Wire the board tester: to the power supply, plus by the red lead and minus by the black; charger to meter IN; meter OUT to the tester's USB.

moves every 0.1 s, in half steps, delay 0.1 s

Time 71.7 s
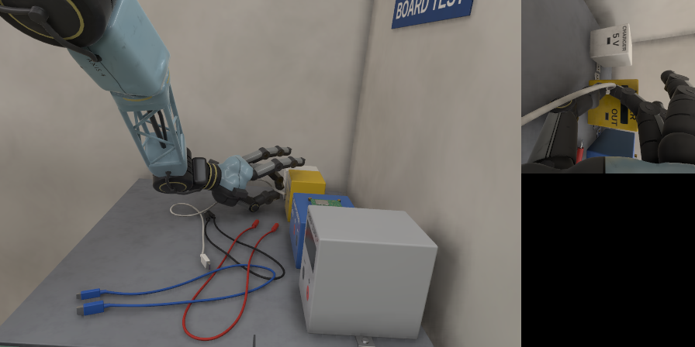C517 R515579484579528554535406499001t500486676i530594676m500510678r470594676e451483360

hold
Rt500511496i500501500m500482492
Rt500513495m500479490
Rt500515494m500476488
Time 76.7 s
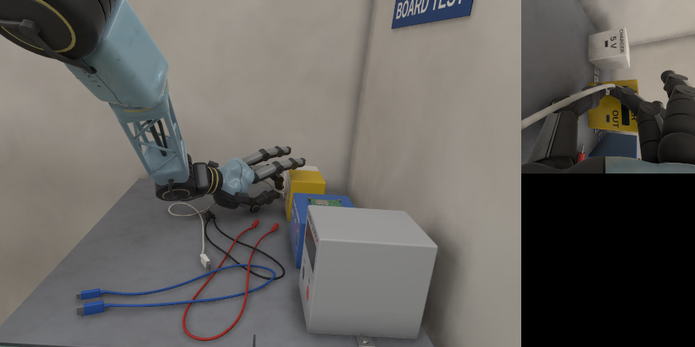C517 R515579484577524559534406494000t500486676i530594677m500509677r470595677e450486357

Rt500527486m500458471
Rt500531483m500454466
Rt500534480m500450461
Rt500537477m500447455
Rm500447456
hold
Rt500536478
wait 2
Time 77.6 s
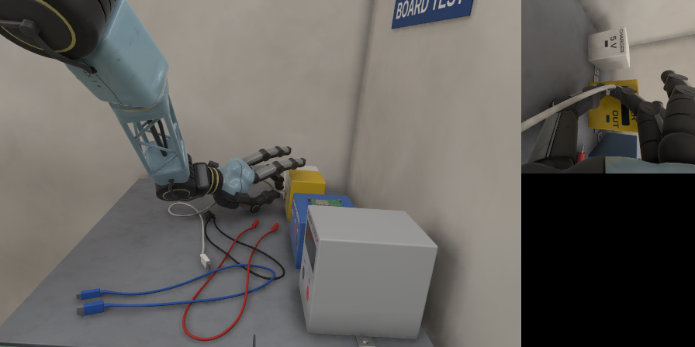C517 R515579484577524559534406494000t500487676i530594677m500509677r470595677e450486357

hold
R502498501
hold
R503498503
hold
R502498501
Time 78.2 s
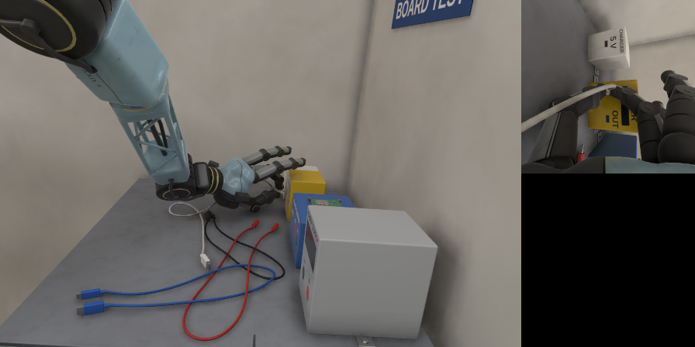C517 R515579484577525559534406494000t500487676i530594677m500509677r470595677e450486357

hold
hold
hold
hold
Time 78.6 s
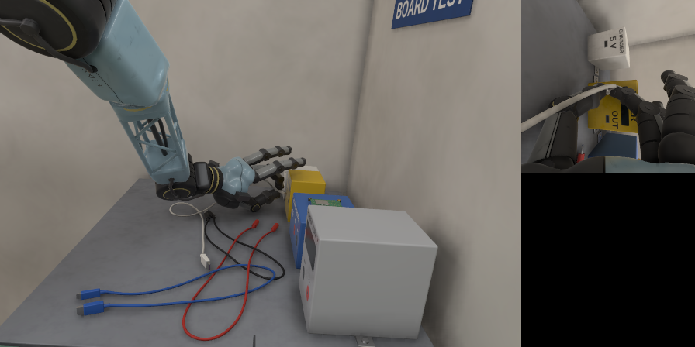C517 R515579484577525559534406494000t500487676i530594677m500509677r470595677e451485357

hold
R504500500
R504500500500502500500
R504498501496514500500
R502498505491526501500
R501498507488530502500
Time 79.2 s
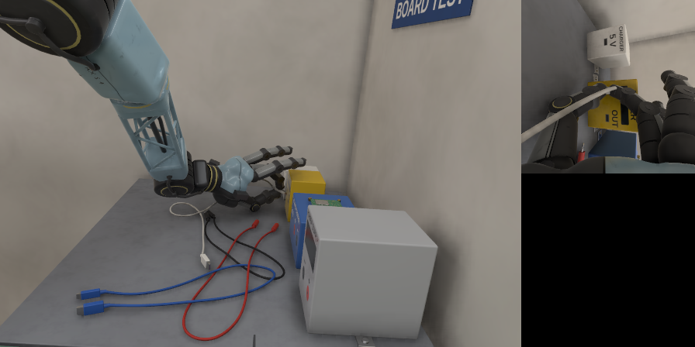C517 R515579485582527551534406494000t500487675i530594677m500509677r470595677e450484363

R500498504487532501500e492502557
R499498502487532501500
R499500502489532500500
R500498504489532500500t500533482m500450461r500499500
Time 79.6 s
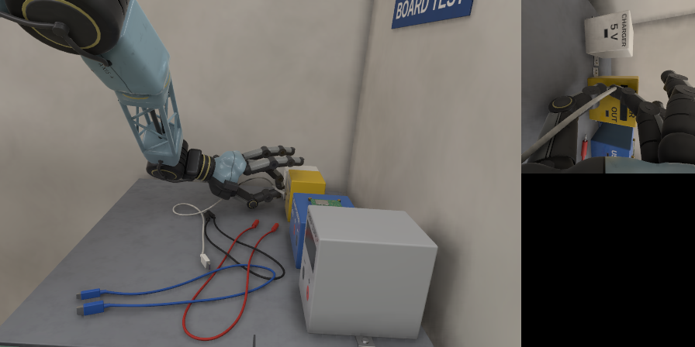C517 R515579485590531529534406494000t500487675i530594677m500509677r470595677e449485374

R500500504487532501500t500534479i500499500m500452465
R502498505487532501500
R500498504489530500500
R499500504494520500500
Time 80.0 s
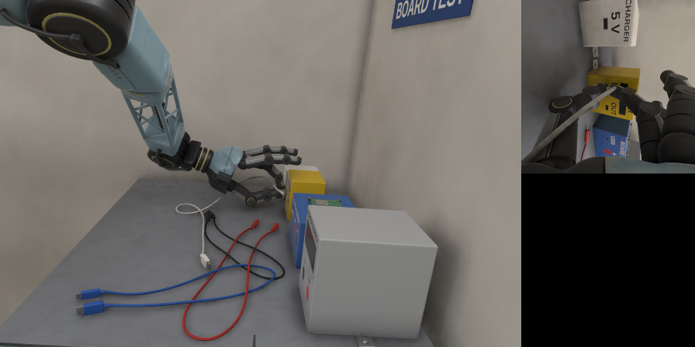C517 R516579485594534505534406495000t500487675i530593677m500510677r470593677e445488388

R499500502497508501500t500537476i500501500m500448460
Rt500536478m500450463
Rt500531482i500497501m500455470r500497501
Rt500526486i500493503m500462477r500492503
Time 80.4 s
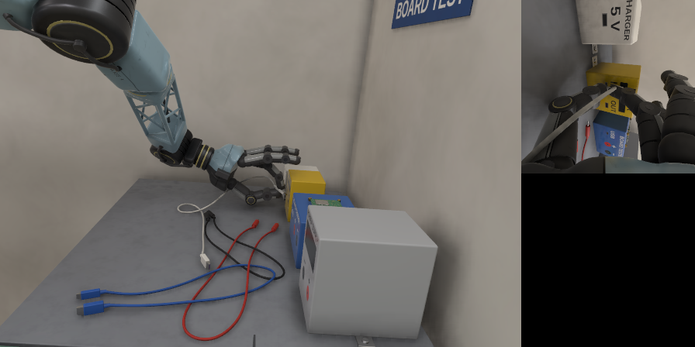C517 R516579485594534501534406494000t500487675i530594677m500510677r470593677e445488390

Rt500521490m500468483
R497500503t500516493i500497501m500476488r500497501
R493500508t500514494i500502499m500479490r500503499
R490500520t500513495i500504498m500481492r500505498e494510510
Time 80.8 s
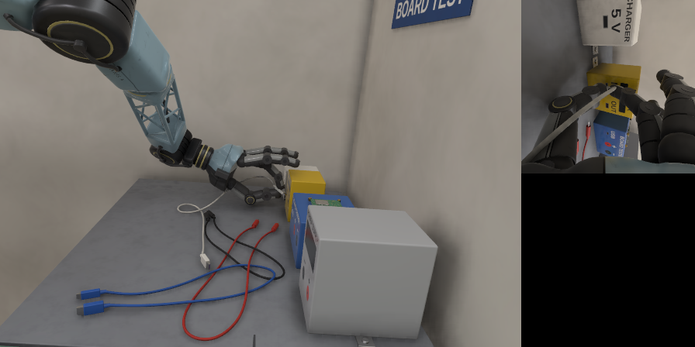C517 R515579486594534501534406494000t500486676i530588679m500510677r470588679e444488391

R492498536t500512495i500505498m500483492r500505498
R498500542t500511495m500484493r500504498
R503498540i500503499m500485493
R509500525t500511496r500502499
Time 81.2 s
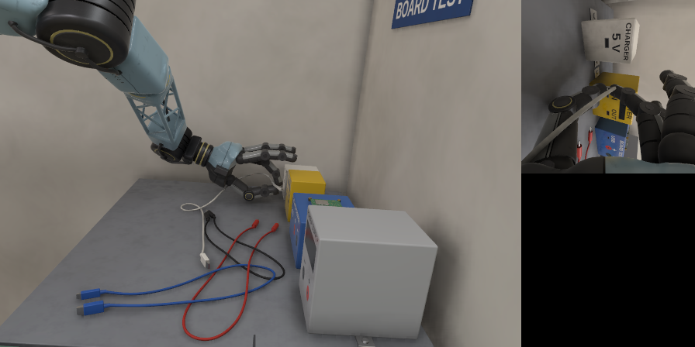C517 R515579494594534501534406495001t500486676i530593677m500511678r470593677e442491398

R513498511t500510496m500486494
R512500498
R507500492r500501500
R503500488
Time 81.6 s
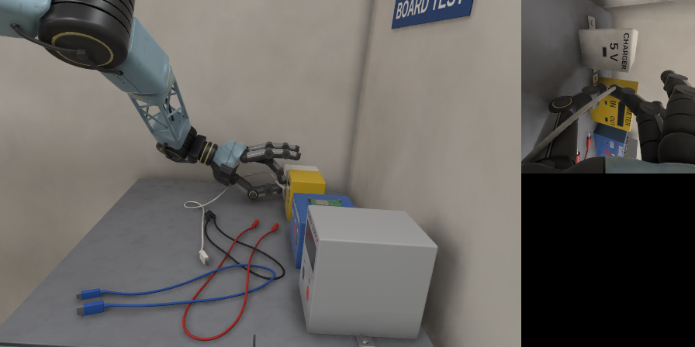C517 R517579495594534501534406495001t500486676i530594677m500511678r470594676e441491398

R498498488
R496498488
R496500490
R495500491
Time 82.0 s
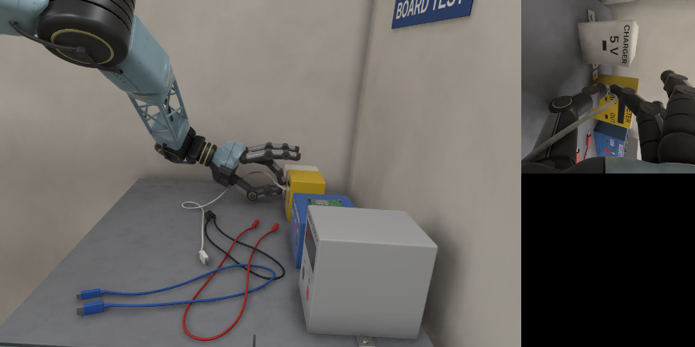C517 R516579493594534502534406494001t500486676i530594677m500511678r470595676e442490396

R497500492
R499500493
hold
R499500497
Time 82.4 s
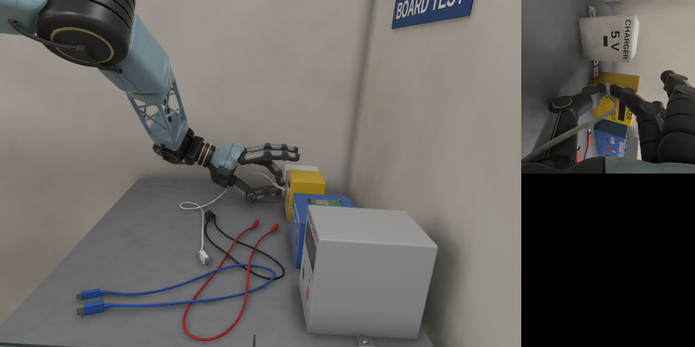C517 R516579492594534502534406494001t500486676i530594677m500511678r470595676e443490395

hold
hold
R496498500t500512495i500502499m500484493r500501499
R490500503t500517492i500503498m500475487r500502499
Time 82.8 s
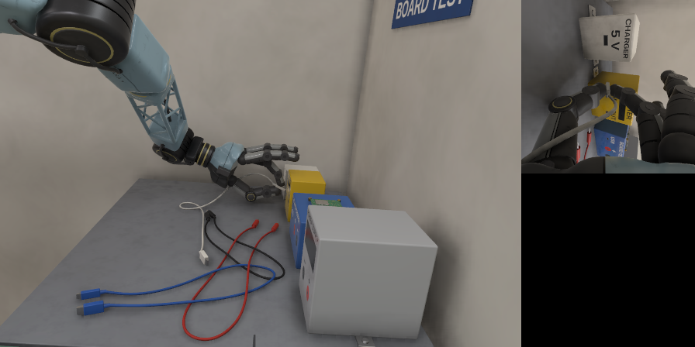C517 R515579492594534502534406494001t500486676i530594677m500511678r470595676e443490395

R486500492499500497500t500519491i500502499m500472485
R487500480498500495500t500519491r500501500e504504489
R497500475498498493500i500499501r500499501e507504483
R503502477498498493500e505502487
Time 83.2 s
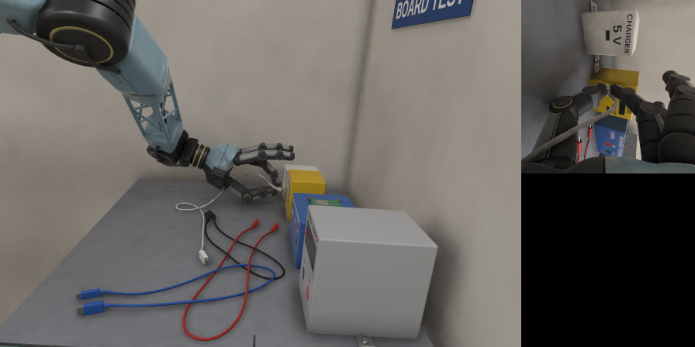C517 R513579489595531502532405496000t500487676i530596676m500511678r470596676e443490393

R506500481496500494500e503500493
R504500484496500494500
R502500490
R501500496
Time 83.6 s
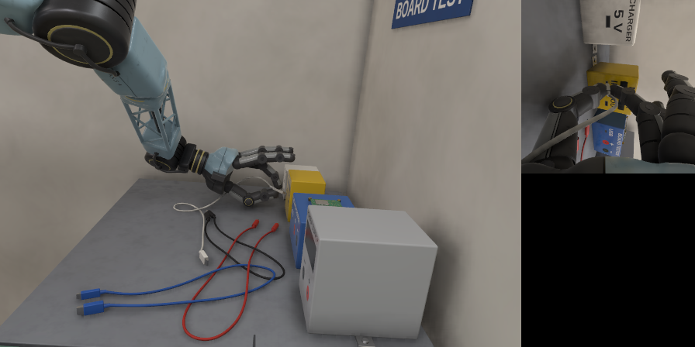C517 R514579485596528502528404498000t500487676i530595676m500511678r470595676e444490392

hold
hold
hold
R501500498500494500500
R501502498500490500500
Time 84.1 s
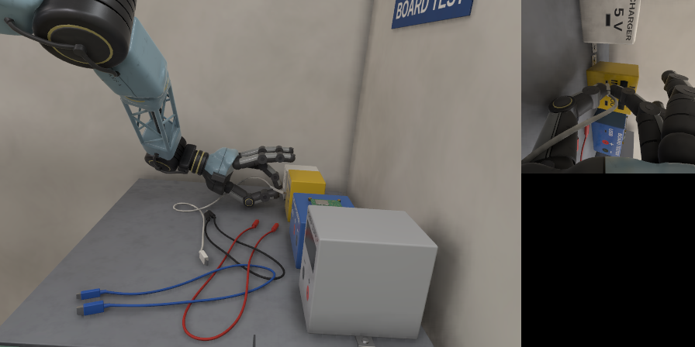C517 R514579485596528502528404498000t500487676i530595676m500511678r470595676e444489391

R503502497499488502500
R503502499499490502500
R501500498500494500500
hold
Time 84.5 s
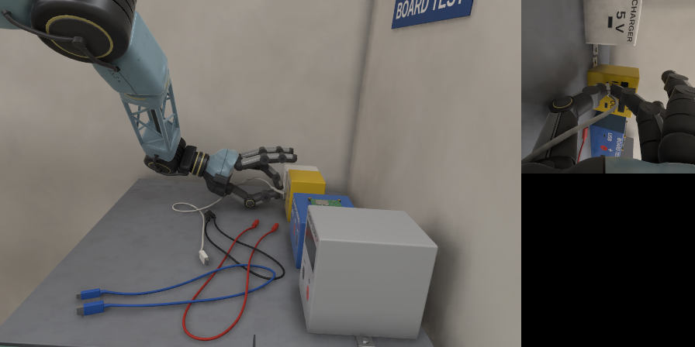C517 R514579485595528509528404501000t500487676i530595676m500511678r470595676e445487388

R500500500
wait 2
R502500501
R504500501
R506500502
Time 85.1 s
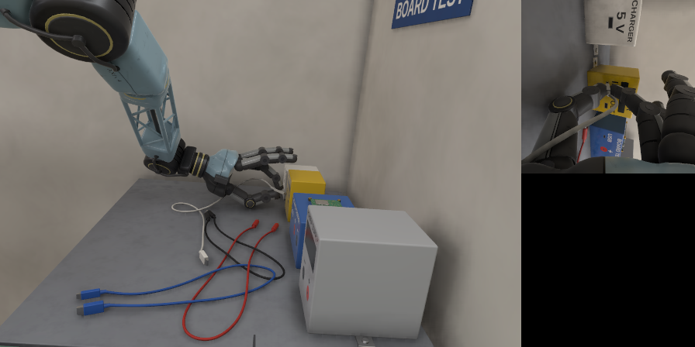C517 R514579485595528510528404501000t500487676i530595676m500511678r470595676e445488388

R506500500t500520490m500469483
Rt500524487m500464478
Rt500528485m500459474
Rt500531482m500455469
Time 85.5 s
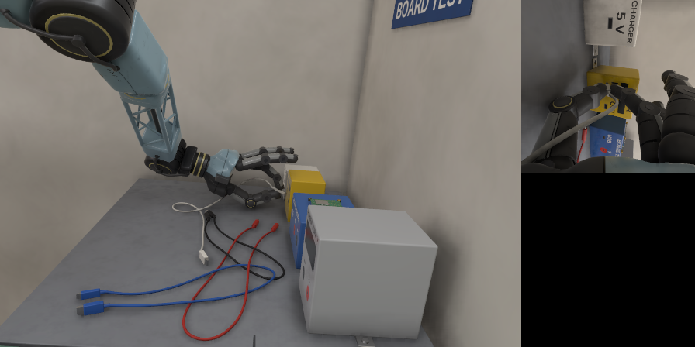C517 R515579485595528510528404501000t500487675i530595676m500511678r470595676e445487388

Rt500534479m500451463
Rt500537476m500447458
hold
hold
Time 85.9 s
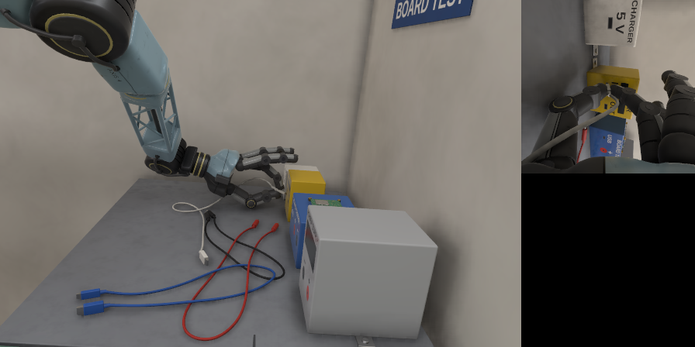C517 R515579485595528510528404501000t500488675i530595676m500511677r470595676e445487388

R500500500t500532480i500499500m500451465r500499500
R498500499t500528484m500457472
Rt500524487i500498500m500462477r500498500
Rt500519491i500495502m500469483r500495502
Rt500514494i500491503m500476489r500491503
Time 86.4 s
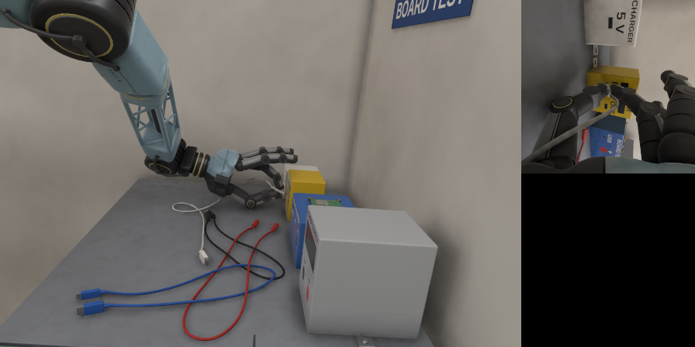C517 R515579485596528510528404501000t500488675i530593677m500511678r470593677e445487388

Rt500509497i500494502m500484494r500494502
Ri500501500m500485494r500501500
Rt500511495i500505498m500482491r500505498
Rt500514493i500506498m500478489r500506498
